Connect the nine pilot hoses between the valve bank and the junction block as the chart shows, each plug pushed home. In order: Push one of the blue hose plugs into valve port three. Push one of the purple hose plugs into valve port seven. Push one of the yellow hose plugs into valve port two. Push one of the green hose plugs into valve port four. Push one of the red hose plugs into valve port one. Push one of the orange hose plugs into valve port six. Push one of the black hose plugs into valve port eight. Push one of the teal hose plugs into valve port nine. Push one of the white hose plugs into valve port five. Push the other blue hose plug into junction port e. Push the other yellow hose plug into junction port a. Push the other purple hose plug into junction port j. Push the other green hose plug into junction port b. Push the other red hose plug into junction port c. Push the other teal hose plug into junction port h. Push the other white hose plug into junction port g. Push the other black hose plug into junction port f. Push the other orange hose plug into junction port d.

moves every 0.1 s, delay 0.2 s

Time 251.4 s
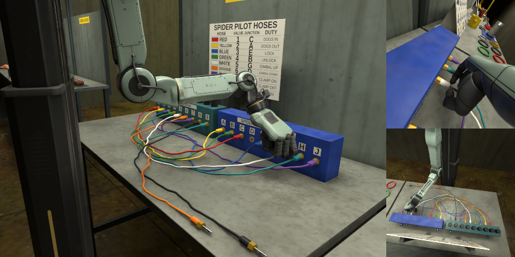C517 R567590469511598514559505419011t522535629i524578631m508552585r487548579e459527453

R498488498500501500500
R496482495500504500500
R492478490500507500500
R487481480500511501500
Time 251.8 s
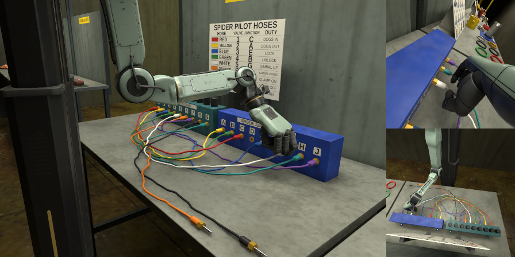C517 R566584467512598514557505418011t522535628i523578630m508552589r487548580e457527453

R484487471501515501500
R483495466501517501500
R483500465501518502500
R483503465500517502500
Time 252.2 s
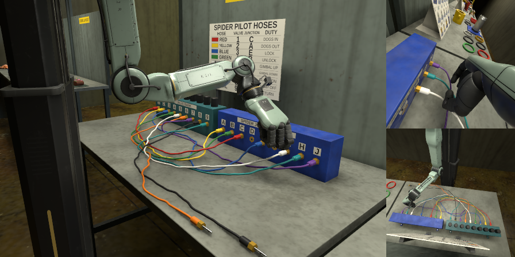C517 R560578456514598513539507408011t522535628i523578630m508552589r487548580e453528451

R484503465500517501500
R484503465500518501500
R484503465500518501500
R484503465499517501500
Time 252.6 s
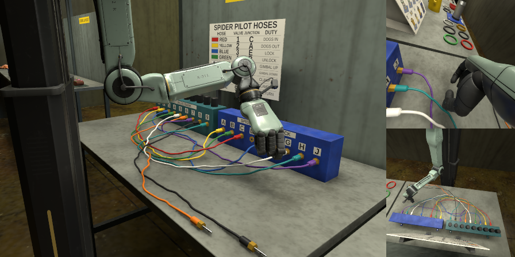C517 R552579440515598511513509401011t522535628i523578630m508552589r487548580e450528450

R484502465499517501500
R484502466499517501500
R484503466499517501500
R484503465499518501500
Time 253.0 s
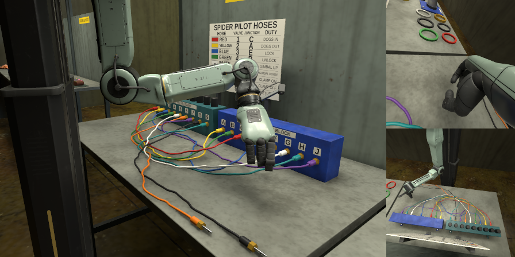C517 R545580425517598507487509401011t522535628i523578630m508552589r487548580e449528450

R485502465499518501500
R484503466499517501500
R484503466499517501500
R484503466499517501500
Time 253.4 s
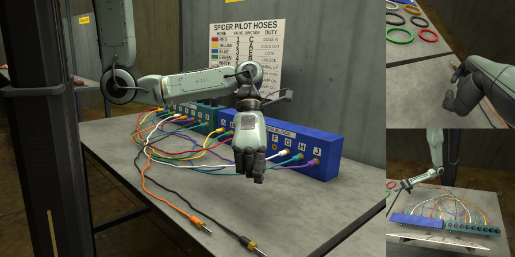C517 R538581410517599502462509408011t522535628i523578630m508552589r487548580e451528450

R485502465498517501500
R485502465498517501500
R485504466498518501500
R486510470499518501500
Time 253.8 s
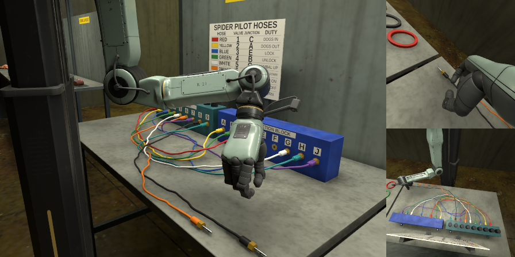C517 R530582394516599497439508421011t522535628i523578630m508552589r487548580e455528449

R488515475499517501500
R492519484499513501500
R496520493499509501500
R498513498499505501500
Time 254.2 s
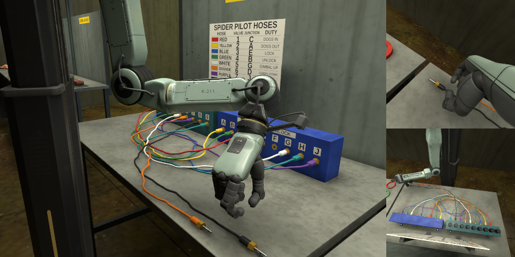C517 R524590383514599493421506439011t522535628i523578630m508552589r487548580e460527446

hold
hold
R501506496
R502514491500499500500
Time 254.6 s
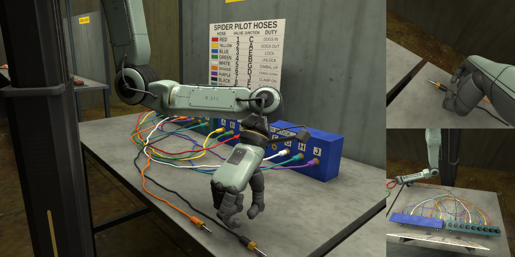C517 R524592383513599492419505442011t522535628i523578630m508552589r487548580e462527445

R502519490
R501520492500499500500
R500517496
R500513499t500501500i500498500
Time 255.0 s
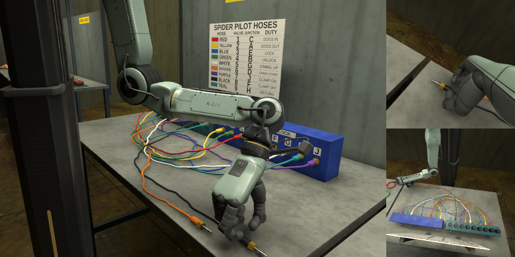C517 R525599379513599492420505441011t522535628i523578630m508552589r487548580e464526443

R500507500t500505500i501495500
R500502500
Ri501495500
Ri500495500
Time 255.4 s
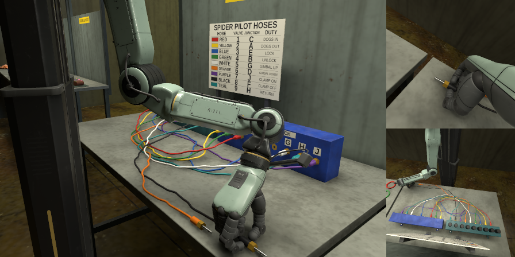C517 R525603379513599492420505440005t523539628i524574631m508552589r487548580e465526443

R500500500500501500500t500498499i500498499
Rt500502498i500496497m500500497r500500497
Rt501507497i501493496m501500496r500500496
Rt501508497m501500496
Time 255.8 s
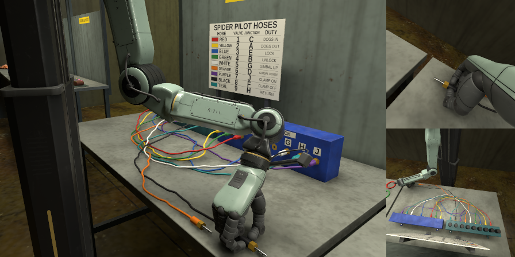C517 R525603379513599492419505441005t522538628i524572630m508552588r487549579e465526443

Rt501509497i501492497m500500496r500500497
Rt501506498i501495499m500500496r500500497
Rm500500496r500500497
R500500501t500506497i501494498m500500496r500501497
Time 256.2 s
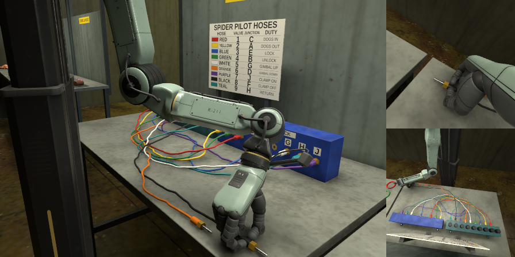C517 R525603379513599492419505441002t523540628i524570630m508552583r487549574e465526443

R500498501t500507497r500501497
R500494500t500508497i501493497m500501498r500501497
R499489500i502492496m500501498
R499482500t501509497i502491496r500501498
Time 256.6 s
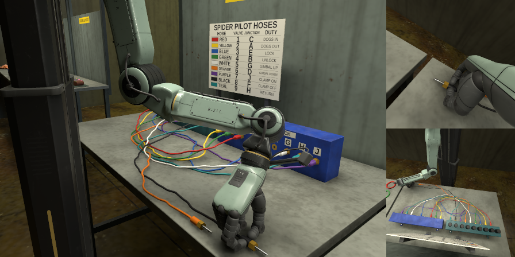C517 R525601379513599492419505441002t522540628i524570630m508553579r487550570e465526443

R500478500500499500500
R500485500
Ri501490495m500501499r500501499
hold
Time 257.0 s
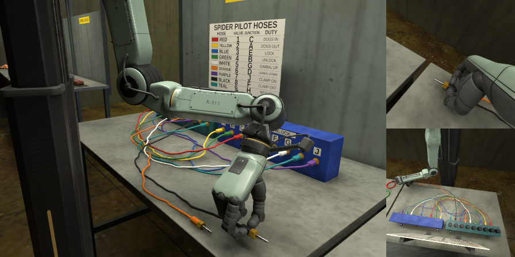C517 R525594379513599492420506440002t522541629i525570631m508553577r487551569e463527444

hold
R502486502500496500500
R503474506501492500500
R505475518501488500500
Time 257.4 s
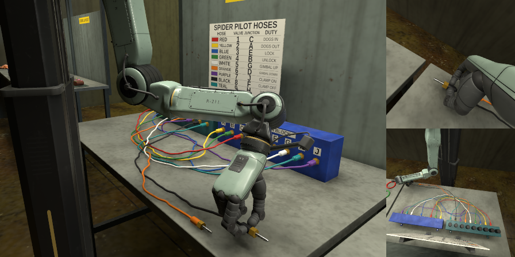C517 R525592379513599492421505439003t522541629i524570631m508554576r487552568e463527444

R507483530502484500500
R509491537502482500500
R508496541503481500500
R508498542503481500500
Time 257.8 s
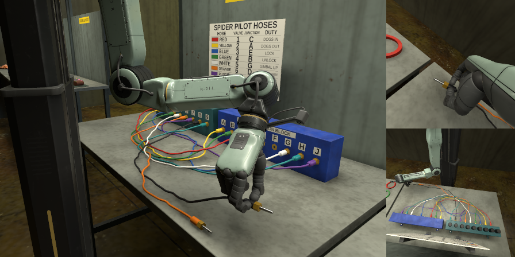C517 R528583391514599497437507423003t522541629i524570631m508554576r487552568e456527448

R509498541503482500500t502510495
R510499541503482500500
R510499542503482499500
R509499542503482499500
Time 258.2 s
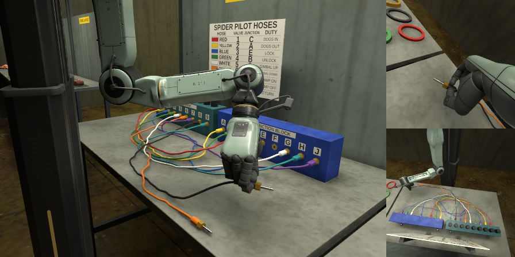C517 R533582411513599505464510407002t523541629i524570631m508554576r487552568e448528451

R508498541503481500500
R509498541502481500500
R510498541502482500500
R510499542503482501500
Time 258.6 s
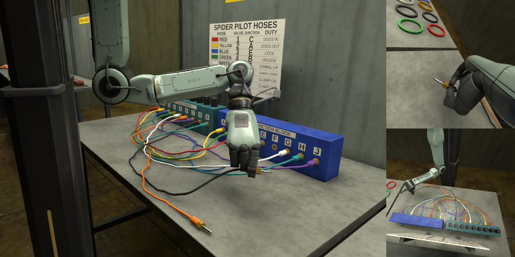C517 R537581427511599510487511401002t523541629i524570631m508554576r487552568e444527450

R509499542503481501500
R509499542503481500500
R509499542503482500500
R510498542502482500500
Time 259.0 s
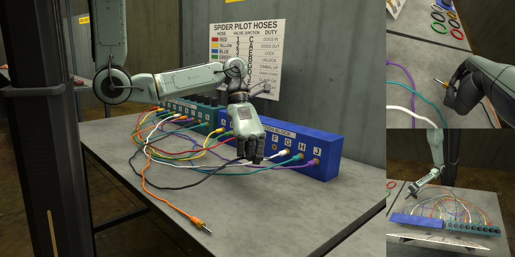C517 R541581446507599515515514402002t523541629i524570631m508554576r487552568e444527449

R511499541502481500500
R512506539502481500500
R512513536502482500500
R511518525502486500500
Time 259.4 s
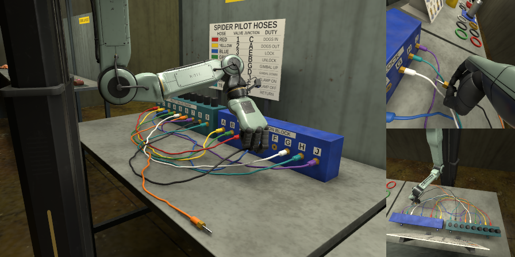C517 R546581464502598518541515410002t523541629i524570631m508554576r487552568e448528449

R510520514502491500500
R505513507502495500500
R501504502
hold
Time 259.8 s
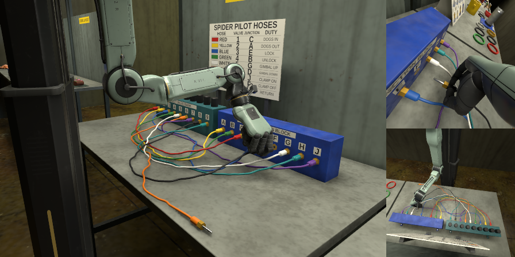C517 R550588471498598519555517418002t523541629i524570631m508554576r487552568e450528450

hold
R505502503501500499500
R510503507
R513502509501500499500
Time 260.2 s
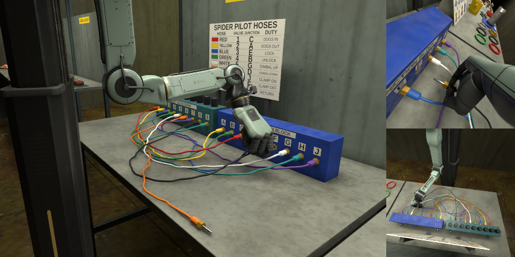C517 R551589472499598521555517418002t523541629i524570631m508554576r487552568e451528450

R514501510501500498500
R512501509
R510500508
R508500506
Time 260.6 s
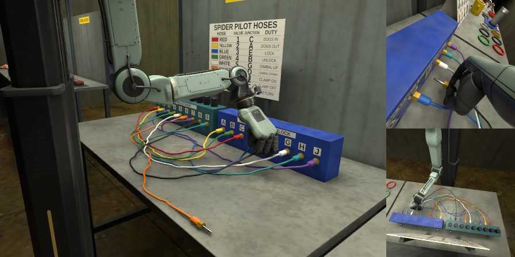C517 R557590476501598521555517419002t523541629i524570631m508554576r487552568e456527453

R507500505
R507499505
R505499504
R502500502
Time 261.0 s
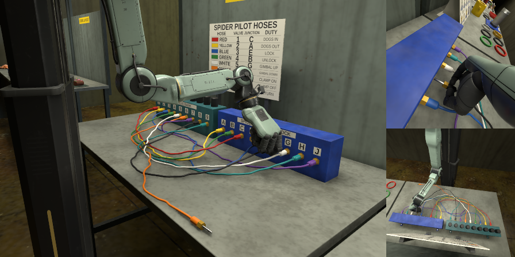C517 R560589479501598521555517419003t523541629i524570631m508554576r487552568e459527454

hold
hold
R503500502t501509496i502491495
R507500504t501508496
R508500506i502492496
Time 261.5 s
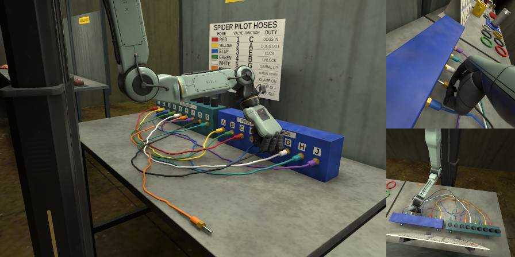C517 R560590479501598521555517419003t523541629i524570631m508554576r487552568e461527455

R509499507t501506498i501494497
R507499506t501502499i501498499
R506500504t501500500i500501500
R505500502t501499500
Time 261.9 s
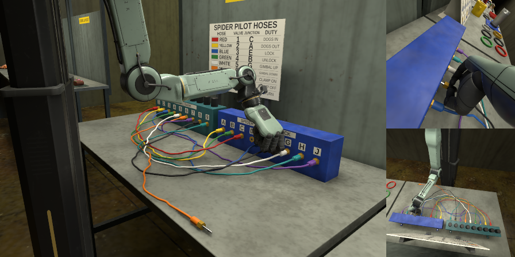C517 R561589480502598521554517418003t522540629i524570631m508554576r487552568e462527456

R502500500i500502500
R491500491502497499500t500498500
R480501483503496497500t500503500i500499500m500498513r500497512
R483502486t500506500i500499499
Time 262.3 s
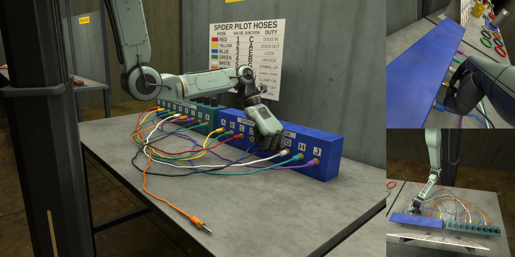C517 R561589480502598521555517418004t522539629i524571631m508554576r487552568e459527454

R493502495
R500502501t500504500
Rt500503500
Rt500503500
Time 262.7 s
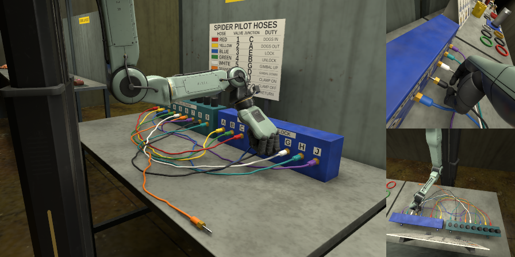C517 R556590476504597524558517420000t522545629i524571630m508552589r487548580e453528451

R499500501t500503500
Rt501504500
Rt500504500
R501500500t500504500
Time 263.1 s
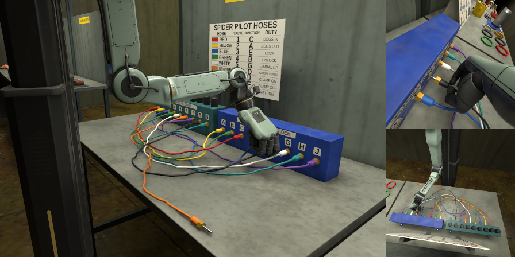C517 R556590477504597524558517420000t522548629i524571630m508552589r487549580e453528452

Rt500504500
Rt500504499
R500500501t501503498i500497499r500500499
R501500503t502510493i502490495m500500497r500500497
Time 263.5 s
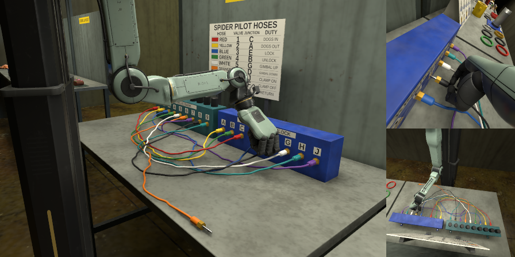C517 R556590477504597524558517420000t522551629i524571630m508552589r487549580e453528452

R505500505t503516489i503484491m500500496r500500496
R509500508t504518488i504483490m500500496r500500496
R512500510m500500496r500500497
R514499510m500500496r500500497
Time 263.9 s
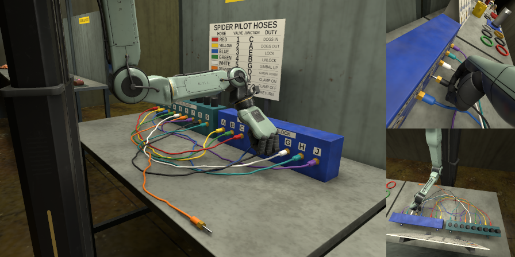C517 R557590478504597523558517420000t522552629i524570630m508552586r487549576e455527452

R517499513501499499500m500500496r500500497
R518500514m500500496r500501497
R515500511m500500496r500501497
R511500508m500500497r500501497
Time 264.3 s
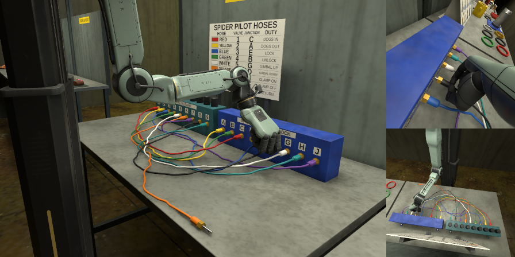C517 R560590480504597524557517420000t522552629i524570630m508553580r487549572e459527454

Rm500501498r500501497
Rm500501498r500501498
R510500508t504517489i504483491m500501499r500501499
R505500504t502510492i502489494m500500502r500500502
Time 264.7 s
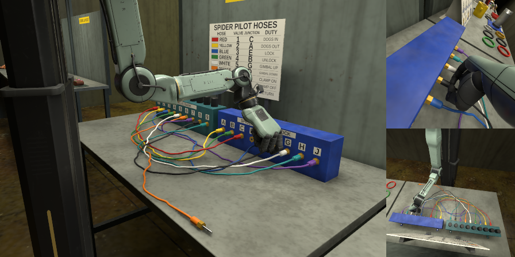C517 R560590480504597524557517420000t522552628i524570630m508553577r487550568e459527454

R500500500t501495500i500499499m500498508r500499506
R500500500t500485500i499507501m500499509r500499506
R501500501t501484500i499509501m500500507r500499507
R499499500m499501505r500499506
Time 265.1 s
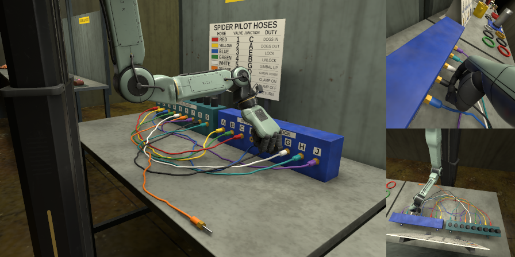C517 R559590480505597524558517420000t522549628i525569629m508552582r487550572e457527453

R498496499t500496500m499500504r500499505
R498491499m500500503
R498487499500501500500
R495482495500503501500i500499500
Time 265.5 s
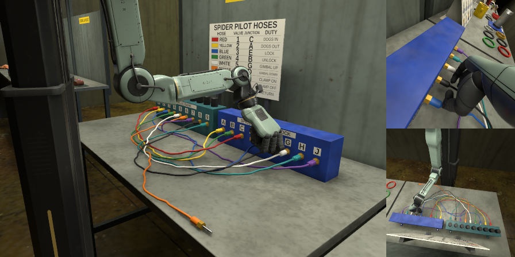C517 R559588480504597524558517420011t522535628i524578630m508552589r487549579e457527453

R490479489499506502500
R483481479499511503500
R477487469498515504500
R474495464498516504500
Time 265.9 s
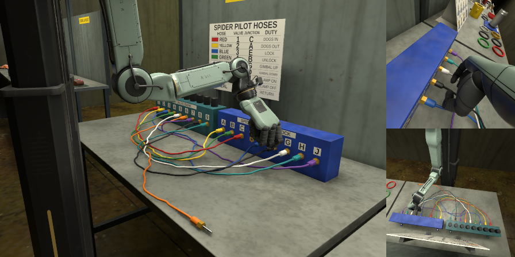C517 R556580476504597523552517416011t522535628i524578630m508553589r487548580e454528452

R472501463498517505500
R473503462497517505500
R473503462497517504500
R473503462497517504500
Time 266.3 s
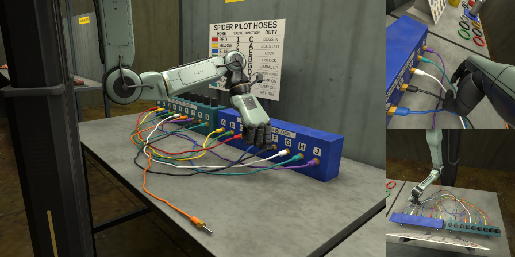C517 R544578461504598520529518406011t522535628i524577630m508553589r487548580e447528449

R473503462497517505500
R473504462497516505500
R473504463497516505500
R473503462497517506500
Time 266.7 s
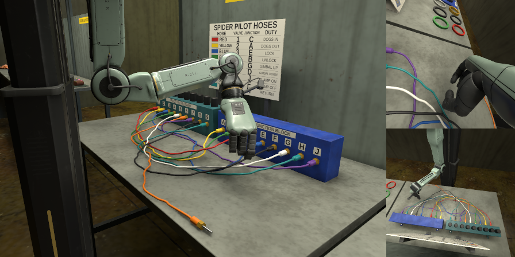C517 R532579444502599516503516401011t522535628i524577630m508553589r487548580e441527449

R474503462497517506500
R474503462498516506500
R473503463498516507500
R473503463498516506500
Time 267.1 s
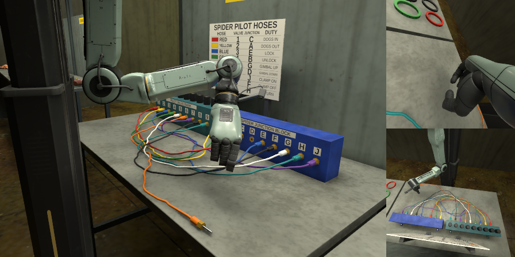C517 R518581426498599514475513404011t522535628i524577630m508553589r487548580e438527451

R475503462497517504500
R474504463497517503500
R474505466496517503500
R477512473495517503500
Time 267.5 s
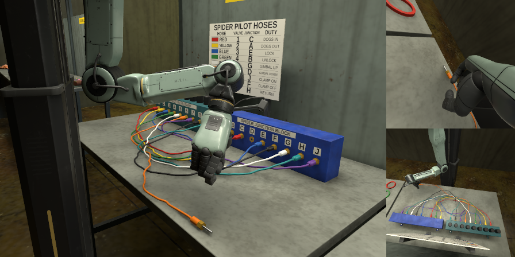C517 R508582412495599513453510412011t522535628i524577630m508553589r487548580e438527454

R483518482495516503500
R491520491495513502500
R497517496495509502500
R499510499
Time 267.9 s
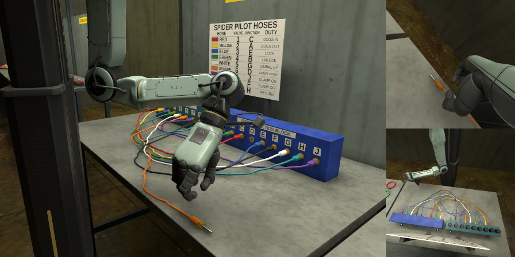C517 R499588401494599510433503426011t522535628i524577630m508553589r487548580e440527454

R499503500498501500500
hold
R500500500500500500500
R500501500500500500500
